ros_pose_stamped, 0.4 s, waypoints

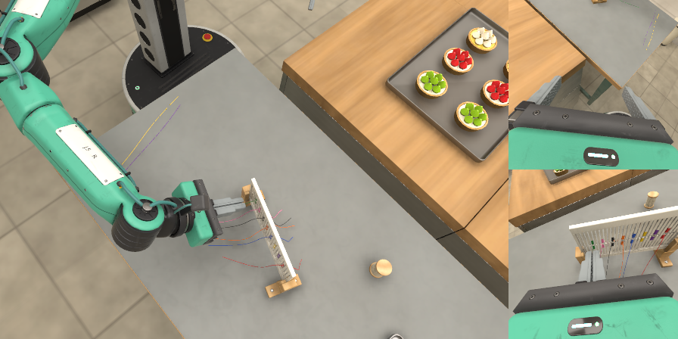R 740 -439 113, 33 78 -53, 92 -39 -1, 1. L 451 26 135, 39 -65 -65, -84 -55 4, 110. Camera 883 -610 828, -22 32 -92, 72 70 7
right_pose: {position: {x: 0.7398, y: -0.4392, z: 0.1131}, orientation: {x: -0.729, y: -0.481, z: -0.404, w: 0.271}}
right_gripper: {position: 0.0010}
left_pose: {position: {x: 0.4514, y: 0.0258, z: 0.1349}, orientation: {x: 0.803, y: -0.426, z: 0.356, w: 0.214}}
left_gripper: {position: 0.1100}

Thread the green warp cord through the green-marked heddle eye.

right_pose: {position: {x: 0.7483, y: -0.4202, z: 0.1031}, orientation: {x: -0.729, y: -0.481, z: -0.405, w: 0.271}}
right_gripper: {position: 0.0052}
left_pose: {position: {x: 0.4511, y: 0.0258, z: 0.1350}, orientation: {x: 0.803, y: -0.426, z: 0.357, w: 0.214}}
